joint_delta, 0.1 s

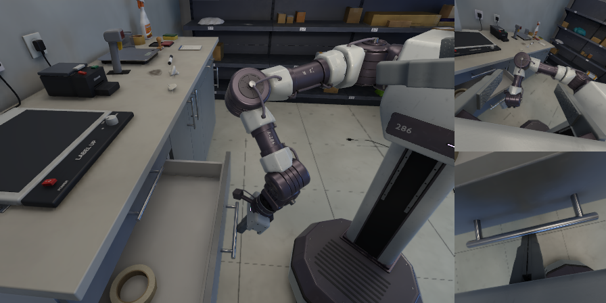R joints 88 24 -133 109 -69 -39 44, 482 -271 16, 35 -35 -87, -70 -71 0, 0. L joints 92 32 -41 96 -67 41 -90, 450 -15 590, -22 -93 -29, -98 20 9, 104. Torso joints 587. Camera 785 51 666, -51 -62 -60, -77 64 -1

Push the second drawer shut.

R478558537424521459374500 L501499500499500500500500
